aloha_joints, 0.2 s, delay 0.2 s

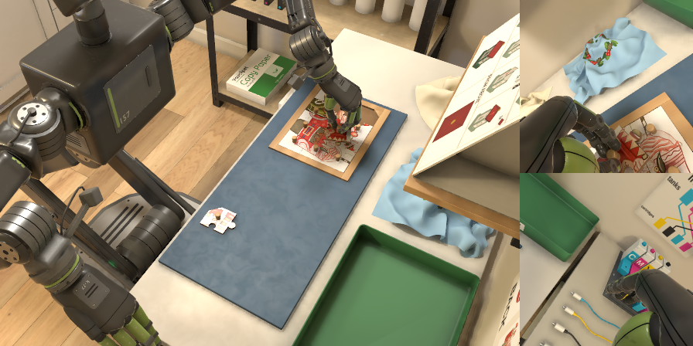R joints 81 79 -43 99 -97 93 -163, 441 -449 226, 0 0 -100, 100 0 0, 96, tips 15 -12 123, 21 106 124, 4 106 125, -13 107 122, -28 104 102. L joints 122 58 -123 117 66 -60 70, 498 251 75, 2 0 -100, -100 -6 -2, 5, tips 15 -36 124, 24 -55 126, 6 -56 125, -10 -41 63, -21 -40 57. Torso joints 279. Base. Camera 792 -642 1010, -32 55 -77, 86 50 0
[2.128, 1.010, -2.146, 2.043, 1.159, -1.052, 1.221, 0.05, 0.015, -0.036, 0.124, 0.024, -0.055, 0.126, 0.006, -0.056, 0.125, -0.010, -0.041, 0.063, -0.021, -0.040, 0.057, 1.414, 1.378, -0.745, 1.731, -1.701, 1.626, -2.851, 1.00, 0.015, -0.012, 0.123, 0.021, 0.106, 0.124, 0.004, 0.106, 0.125, -0.013, 0.107, 0.122, -0.028, 0.104, 0.102, 0.279, 0.000, 0.000, 0.000]

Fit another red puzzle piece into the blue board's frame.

[2.138, 1.047, -2.148, 2.070, 1.105, -1.246, 1.474, 0.00, 0.015, -0.039, 0.124, 0.024, -0.053, 0.125, 0.006, -0.054, 0.125, -0.010, -0.041, 0.064, -0.021, -0.039, 0.057, 1.415, 1.378, -0.745, 1.731, -1.701, 1.626, -2.851, 1.00, 0.015, -0.012, 0.123, 0.021, 0.106, 0.124, 0.004, 0.106, 0.125, -0.013, 0.107, 0.122, -0.028, 0.104, 0.102, 0.279, 0.000, 0.000, 0.000]
